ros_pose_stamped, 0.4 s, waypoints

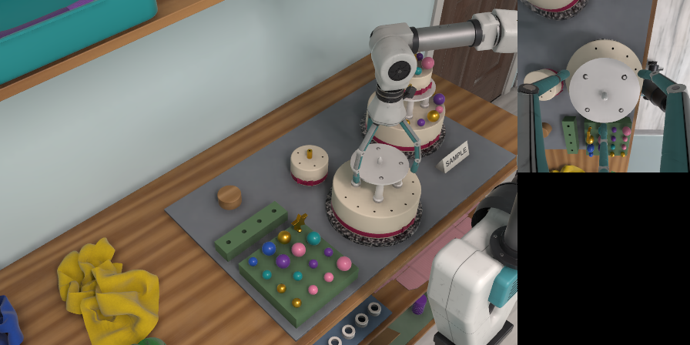R 416 -193 180, 0 0 -100, -87 49 0, 149, tips 0 -81 200, 70 40 199, -70 41 199. Camera -177 645 1158, 56 -44 -71, -65 -76 -4
pose: {position: {x: 0.4160, y: -0.1928, z: 0.1798}, orientation: {x: -0.507, y: 0.862, z: 0.003, w: 0.000}}
gripper: {position: 0.1493}
thumb: {thumb_x: 0.0000, thumb_y: -0.0810, thumb_z: 0.1999}
index: {index_x: 0.0703, index_y: 0.0403, index_z: 0.1995}
middle: {middle_x: -0.0702, middle_y: 0.0407, middle_z: 0.1994}

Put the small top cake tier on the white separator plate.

pose: {position: {x: 0.4182, y: -0.1927, z: 0.1945}, orientation: {x: -0.507, y: 0.862, z: 0.003, w: 0.000}}
gripper: {position: 0.1498}
thumb: {thumb_x: 0.0000, thumb_y: -0.0804, thumb_z: 0.1998}
index: {index_x: 0.0708, index_y: 0.0404, index_z: 0.1992}
middle: {middle_x: -0.0703, middle_y: 0.0408, middle_z: 0.1992}
